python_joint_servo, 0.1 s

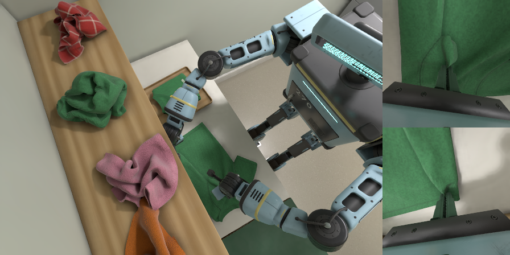R joints 103 18 -110 51 -83 63 -63, 637 -197 24, 5 1 -100, 99 12 5, 3. L joints 109 17 -118 82 -92 59 -15, 525 88 22, 5 -1 -100, -99 -13 -5, 3. Torso joints 439. Base. Camera 683 82 1044, -17 -30 -94, -88 48 0
right.servo_j([1.806, 0.314, -1.929, 0.891, -1.457, 1.107, -1.103])
right.gripper.move(0.003)
left.servo_j([1.906, 0.289, -2.060, 1.428, -1.610, 1.036, -0.265])
left.gripper.move(0.003)
torso.move(0.439)
base.move(0.000, 0.000, 0.000)

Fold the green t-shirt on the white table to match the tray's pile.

right.servo_j([1.802, 0.311, -1.928, 0.883, -1.456, 1.107, -1.107])
right.gripper.move(0.001)
left.servo_j([1.904, 0.288, -2.060, 1.425, -1.609, 1.035, -0.267])
left.gripper.move(0.001)
